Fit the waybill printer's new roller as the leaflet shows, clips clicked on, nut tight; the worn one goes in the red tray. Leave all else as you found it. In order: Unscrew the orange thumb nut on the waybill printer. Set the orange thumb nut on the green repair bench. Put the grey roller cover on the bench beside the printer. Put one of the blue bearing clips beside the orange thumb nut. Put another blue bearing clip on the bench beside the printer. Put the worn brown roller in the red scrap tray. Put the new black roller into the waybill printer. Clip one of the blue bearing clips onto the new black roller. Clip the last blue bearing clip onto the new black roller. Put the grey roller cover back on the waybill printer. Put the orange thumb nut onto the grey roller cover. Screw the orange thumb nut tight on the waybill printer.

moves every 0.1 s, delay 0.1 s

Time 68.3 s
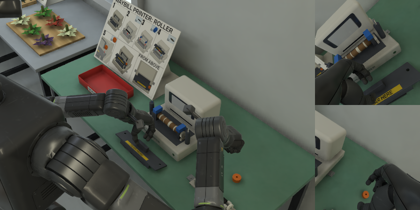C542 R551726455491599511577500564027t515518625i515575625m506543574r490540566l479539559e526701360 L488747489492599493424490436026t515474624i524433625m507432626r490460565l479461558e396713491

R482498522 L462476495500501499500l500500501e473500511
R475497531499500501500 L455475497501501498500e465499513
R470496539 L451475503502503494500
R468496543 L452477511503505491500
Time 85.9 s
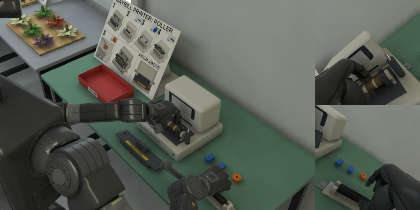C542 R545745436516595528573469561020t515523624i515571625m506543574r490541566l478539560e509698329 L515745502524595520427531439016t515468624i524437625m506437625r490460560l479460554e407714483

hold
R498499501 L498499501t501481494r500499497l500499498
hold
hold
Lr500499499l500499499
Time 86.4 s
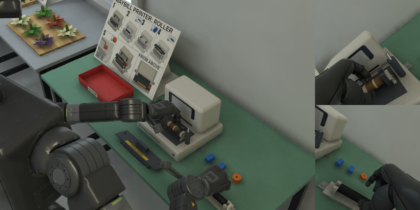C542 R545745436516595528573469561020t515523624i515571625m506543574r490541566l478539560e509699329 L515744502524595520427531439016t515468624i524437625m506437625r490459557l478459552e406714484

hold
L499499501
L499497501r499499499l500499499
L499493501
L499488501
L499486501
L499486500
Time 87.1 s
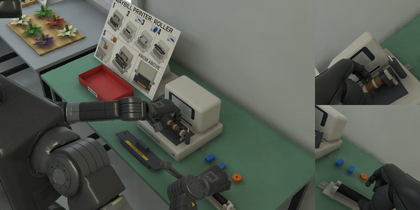C542 R545745436516595528573469561020t515523624i515571625m506543574r490541566l478539560e509699329 L515742502524595520427531439016t515468624i524437625m506437625r490458556l478458551e407713484

L500486500
L499481501
L499476500
L498468502e506490509
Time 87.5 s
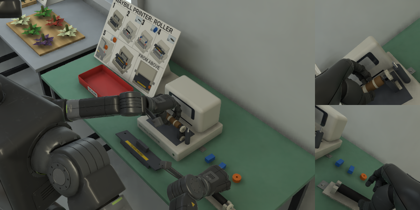C542 R545745436516595528573469561020t515523624i515571625m506543574r490541566l478539560e509699329 L515736502524595520427531439016t515468624i524437625m506437625r490458556l478458551e408712486

L497461504e506487512
L488464513e497489516
L477475525e484494519
L466489536e471498522
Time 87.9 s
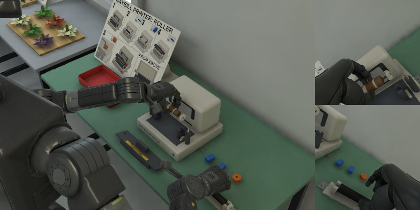C542 R545745436516595528573469561020t515523624i515571625m506543574r490541566l478539560e509699329 L512722505524595520427531439016t515468624i524437625m506437625r490458556l478458551e406708492

R499499501 L461497542e463500521
L459503544e460499519
L460504543e460498518
L461504543e460496516
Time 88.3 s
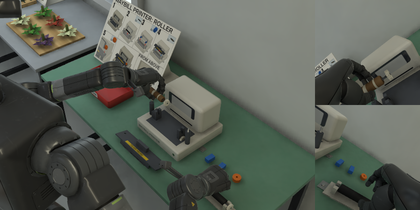C542 R545745436516595528573469561020t515523624i515571625m506543574r490541566l478539560e509699329 L497722521524595520427531439016t515468624i524437625m506437625r490458556l478458551e390708500

L461504543e461494514
L460503543e461491513
L459504543
L459504544
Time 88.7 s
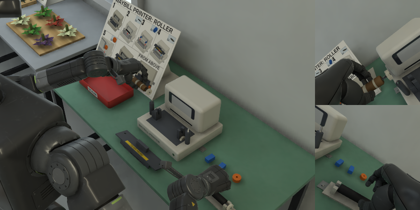C542 R545745436516595528573469561020t515523624i515571625m506543574r490541566l478539560e509699329 L482723538524595520427531440016t515468624i524437625m506437625r490458556l478458551e374705505

L460505544
L460504543
L460504544
L461508542
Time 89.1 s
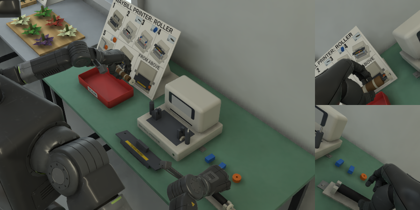C542 R545745436516595528573469561020t515523624i515571625m506543574r490541566l478539560e509699329 L466725556524595520427531440016t515468624i524437625m506437625r490458556l478458551e361700508

L462513541
L468523534
L475533526
L486535514
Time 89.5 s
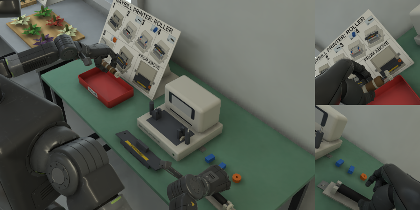C542 R545745436516595528573469561020t515523624i515571625m506543574r490541566l478539560e509699329 L452732571524595520427531439016t515468624i524437625m506437625r490458556l478458551e354697508

L494527506
L499515501
hold
Lt503481493r500499499
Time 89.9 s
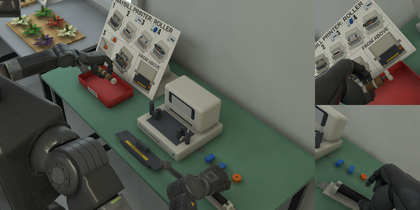C542 R545745436516595528573469561020t515523624i515571625m506543574r490541566l478539560e509699329 L449742573524595520427531439016t515468624i524437625m506437625r490458556l478458551e355699507

hold
hold
hold
hold
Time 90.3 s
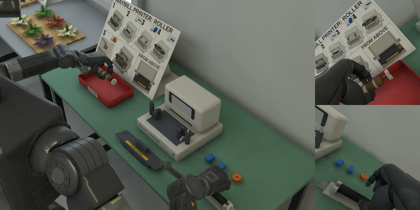C542 R545745436516595528573469561020t515523624i515571625m506543574r490541566l478539560e509699329 L449742573524595520427531439016t516468624i524437625m506437625r490457556l478458551e355699507

L501499499
hold
hold
hold
L500504498
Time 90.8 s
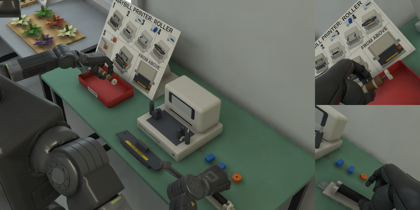C542 R545745436516595528573469561020t515523624i515571625m506543574r490541566l478539560e509699329 L450742573524595520427531439016t516468624i524437625m506437625r490457556l478458551e355699507

L501509495
L501515493
L501518494
L500520496
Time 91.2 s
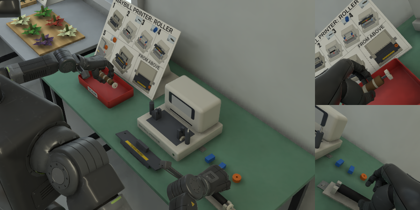C542 R545745436516595528573469561020t515523624i515571625m506543574r490541566l478539560e509699329 L450748571524595520427531439016t516468624i524437625m506437625r490457556l478458551e355702505

L500519498
L500516499e503502499
L500514500
L499509501
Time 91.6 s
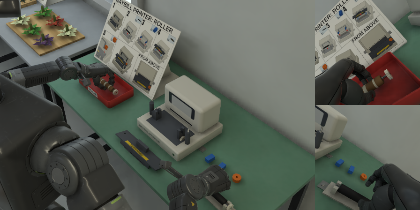C542 R545745436516595528573469561020t515523624i515571625m506543574r490541566l478539560e509699329 L450755570524595520427531439016t516468624i524437625m506437625r490457556l478458551e357703504

L500506500
L500503500
L500502500t501486496i499507498m499506498
L499501500t500495499i500502499m500502499
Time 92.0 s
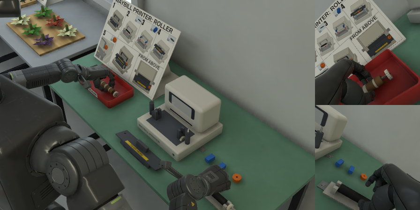C542 R545745436516595528573469561020t515523624i515571625m506543574r490541566l478539560e509699329 L450757571524595520427531439016t516468624i524437625m506437625r490457556l478458551e357704504

Lt500501500i500499500m500499500
Lt500502500i500499500
Lt500503500i500499500m500499500
Lt500504500i500498500m500499499
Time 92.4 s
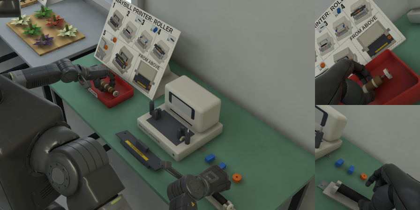C542 R545745436516595528573469561020t515523624i515571625m506543574r490541566l478539560e509699329 L450757571524595520427531439020t516469623i524434625m506434625r490457556l478458551e357704504

L499500500t500508501i500495500m500495500r500501501l500501501
Lt499510501i499494500m500493500r500501502l501502505
Lt499512501i499496500m500495500r500501505l500501503
Lt499511501m500499500r500501504l501502505
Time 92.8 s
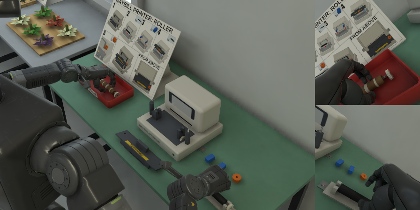C542 R545745436516595528573469561020t515523624i515571625m506543574r490541566l478539560e509699329 L450756570524595520427531439030t516473623i524429625m506428625r490458558l478459554e357704504

Lt499511501r500501506l500500503
R501502501500500499500 L499498500t499510501r500501505l500500503
R502507503 L499494500t499510501r500501505l500500502
R502513504 L499488501t499508501r500500502
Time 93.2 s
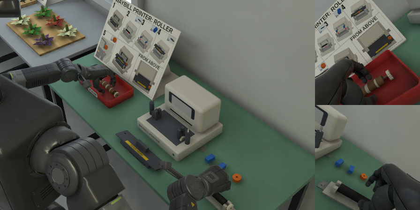C542 R545746436517594528573469561020t515523624i515571625m506543574r490541566l478539560e509700330 L450755570523595520427531439038t515482624i523429625m506429625r490460565l478460558e357703504

R502517503 L500483501t500502501r500500501
R502517502 L500474501t501495500l501500501
R501514501t500501500i500499500 L501468500t501493500
R500510500t500507500i500493500 L500461500
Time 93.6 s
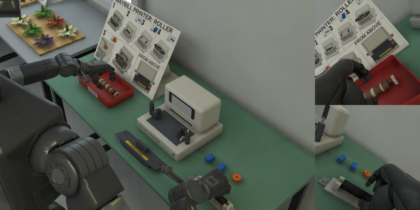C542 R546753437517594528573469561020t515523624i515571625m506543574r490541566l478539560e506704331 L450746571524595520427531439037t515481625i523429625m506429625r490460566l479460559e355701506

R500507499t500512500i501488500 L500460500499500500500l500501501
R500504500t500505499i500495499r500500499l501500499 L500466500
R500502500t499500500i500499500r500499500l501500500 L500475500
Rt500504498i501493498 L500487500
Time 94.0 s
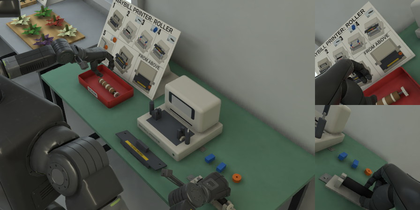C542 R546755437517594528573469561010t515529624i515565625m506543574r490540566l479539559e505705332 L450733570523595519427530439034t515478625i523429625m506429625r490460566l478461560e353697508

Rt501513496i502485496m500500497r500500498l500500498
Rt502521493i503478492r500500497
Ri503479492m500500497r500500497l501500497
Rm500500497r500500497l501500497
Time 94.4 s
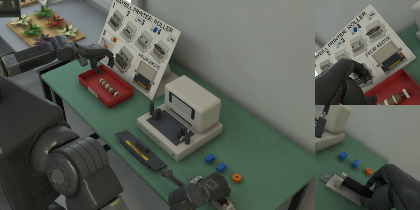C542 R546755437517594528573469561007t515531624i515562625m506543571r490540563l479539557e505705332 L450732571524595519427531439034t515478625i523429625m506429625r490460566l478461560e353696508

Rm500500497r500500497
Rm500500497r500500497l500500498
Rm500500497r500500497l500500498
R500499499
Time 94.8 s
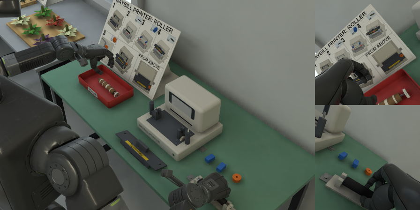C542 R546755437517594528573469561007t515531624i515562625m506544568r490540560l479539554e505705332 L450732571524595519427531439034t515478625i523429625m506429625r490460566l478461560e353696508

Rm500500497r500501497l500501498
hold
Rm500500497l500501498
hold
Rm500501498r499501499l500501499
R500497499
R500494499
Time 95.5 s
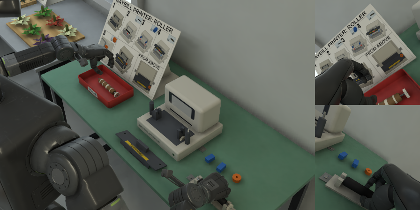C542 R546755437517594528573469561007t515531624i515562625m506544563r490541557l478541551e505704332 L450732571524595519427530439034t515478625i523429625m506429625r490460566l478461560e353696508

R500493500r500502499
R499492500
R500492500 L499499500
R500492500
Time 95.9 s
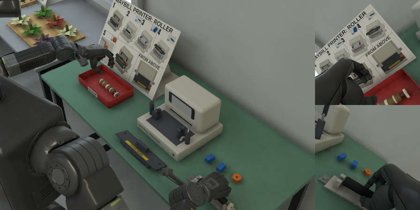C542 R546753437517594528573469561007t515531624i515562625m506545563r490543556l478541551e506703331 L450732571524595519427531439034t515478625i523429625m506429625r490460566l478461560e353696508

R500493500
R499493500
R499493500
R500493500
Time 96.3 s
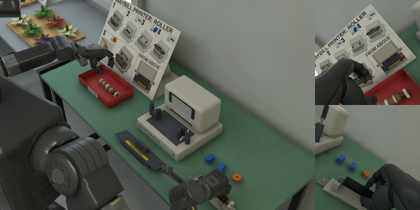C542 R546750437517594528573469561007t515531624i515562625m506545563r490543556l478541551e507702331 L450732571524595519427531439034t515478625i523429625m506429625r490460566l478461560e353696508

R500493500
R500495500
R500497500
R500498500
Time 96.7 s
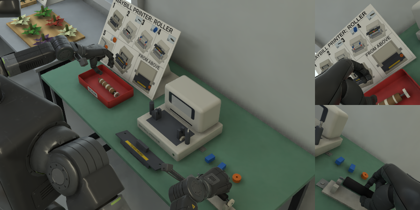C542 R546748437517594528573469561007t515531624i515562625m506545563r490543556l478541551e508701330 L450732571524595519427530439034t515478625i523429625m506429625r490460566l478461560e353696508

hold
hold
R499492500 L499498492
R499482500e510489498 L498497483500502499500
R499467500e517481497 L496496468499504498500
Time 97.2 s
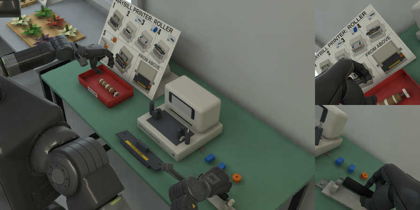C542 R546746437517594528573469561007t515531624i515562625m506545563r490543556l478541551e509700330 L450732569524595519427530439034t515478625i523429625m506429625r490460566l478461560e351696508

R498456502e520477499 L495494456499505498500
R494451511e521484508 L494493447499506498500
R489452523e522497522 L493492443498507498500
R483468535 L493494442498507498500
